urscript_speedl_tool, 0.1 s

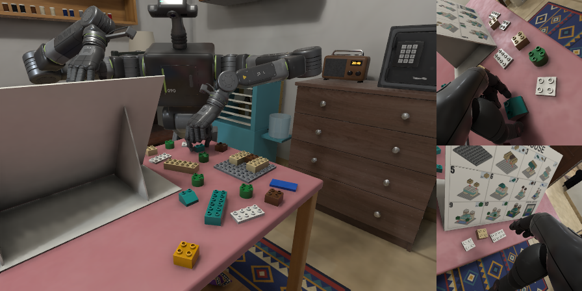R -342 126 707, 0 100 0, -3 0 -100, 96, tips 15 -12 123, 21 106 124, 4 106 125, -13 107 122, -28 104 102. L -62 299 770, 0 100 0, 77 0 64, 28, tips 15 -17 124, 15 -77 125, 6 -44 72, -10 -41 62, -22 -40 56. Base. Camera 317, 0 36 93, 100 0 0

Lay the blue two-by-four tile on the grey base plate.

speedl(in_tool([0.000, 0.000, 0.000, 0.00, 0.00, 0.00]), a=5) # right
rq_move(0) # right
set_thumb([0.000, 0.000, 0.000]) # right
set_index([0.000, 0.000, 0.000]) # right
set_middle([0.000, 0.000, 0.000]) # right
set_ring([0.000, 0.000, 0.000]) # right
set_little([0.000, 0.000, 0.000]) # right
speedl(in_tool([0.000, 0.000, 0.000, 0.00, 0.00, 0.00]), a=5) # left
rq_move(180) # left
set_thumb([0.000, 0.000, 0.000]) # left
set_index([0.000, 0.000, 0.000]) # left
set_middle([0.000, 0.000, 0.000]) # left
set_ring([0.000, 0.000, 0.000]) # left
set_little([0.002, 0.010, 0.000]) # left
set_base([0.000, 0.000, 0.00])
